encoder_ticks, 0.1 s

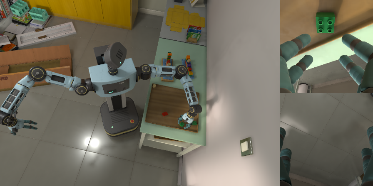R joints 32 131 -58 84 -54 79 50, 219 -674 226, 0 1 -100, 0 100 1, 112, tips 19 -66 131, 19 66 131, -19 66 131, -19 -66 131. L joints 85 81 -95 87 -79 72 33, 475 451 73, 12 -20 -97, 86 50 0, 43, tips 19 29 131, 19 -30 131, -19 -29 131, -19 29 131. Torso joints 640. Base. Camera 746 -85 1358, -44 19 -88, 31 95 5
2416,3539,1389,3003,1437,2943,2614,112,19,-66,131,19,66,131,-19,66,131,-19,-66,131,3018,2969,966,3035,1155,2865,2425,43,19,29,131,19,-30,131,-19,-29,131,-19,29,131,640,0,0,2048

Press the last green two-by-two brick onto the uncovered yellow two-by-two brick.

2411,3534,1393,2998,1436,2944,2616,112,19,-66,131,19,66,131,-19,66,131,-19,-66,131,3017,2965,966,3032,1155,2865,2426,43,19,30,131,19,-30,131,-19,-30,131,-19,29,131,640,-1,1,2049
